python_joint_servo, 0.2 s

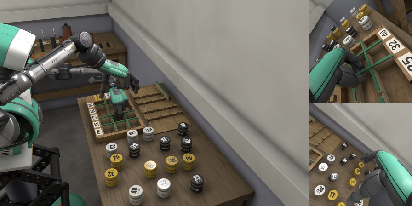R joints 11 127 35 118 114 -71 46, 429 -222 1189, 0 0 -100, 100 0 0, 96, tips 15 -12 123, 24 105 124, 6 106 125, -10 40 67, -22 39 60. L joints 67 45 -57 106 96 -69 -37, 465 52 903, -1 -11 -99, -5 99 -11, 1, tips 15 -38 124, 23 -53 125, 6 -55 125, -10 -43 56, -22 -41 51. Torso joints 210. Base. Camera 280 -1004 1642, 29 80 -54, 94 -34 -1
right.servo_j([0.192, 2.222, 0.609, 2.057, 1.991, -1.239, 0.799])
right.gripper.move(0.096)
right.move_thumb(0.015, -0.012, 0.123)
right.move_index(0.024, 0.105, 0.124)
right.move_middle(0.006, 0.106, 0.125)
right.move_ring(-0.010, 0.040, 0.067)
right.move_little(-0.022, 0.039, 0.060)
left.servo_j([1.161, 0.787, -0.987, 1.844, 1.672, -1.205, -0.649])
left.gripper.move(0.001)
left.move_thumb(0.015, -0.038, 0.124)
left.move_index(0.023, -0.053, 0.125)
left.move_middle(0.006, -0.055, 0.125)
left.move_ring(-0.010, -0.043, 0.056)
left.move_little(-0.022, -0.041, 0.051)
torso.move(0.210)
base.move(0.000, 0.000, 0.000)

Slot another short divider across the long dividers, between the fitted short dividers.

right.move_index(0.024, 0.106, 0.124)
right.move_middle(0.005, 0.106, 0.125)
right.move_little(-0.021, 0.039, 0.060)
left.servo_j([1.153, 0.787, -0.989, 1.841, 1.667, -1.198, -0.657])
left.gripper.move(0.000)
left.move_thumb(0.016, -0.051, 0.120)
left.move_index(0.022, -0.046, 0.123)
left.move_middle(0.006, -0.049, 0.122)
left.move_little(-0.021, -0.041, 0.052)
